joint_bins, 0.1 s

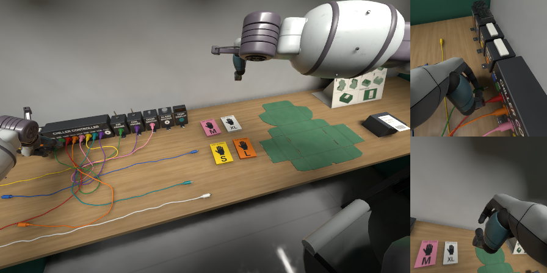R joints 128 76 -102 130 -142 88 -91, 660 -420 370, 29 -19 -94, 77 -53 35, 6, tips 24 40 133, 26 78 136, 9 54 93. L joints 84 39 -68 64 47 -71 119, 936 378 42, 33 -39 -86, -14 -92 37, 0, tips 28 -44 134, 27 -70 136, 9 -56 78. Torso joints 490. Base. Head -27 47. Camera 178 -35 655, 61 -31 -73, -45 -89 0

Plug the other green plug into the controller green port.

128 128 128 129 128 128 128 12 128 128 128 128 128 128 128 128 128 127 130 128 132 128 127 129 1 128 129 129 128 127 129 128 128 128 128 128 128 128 128 128
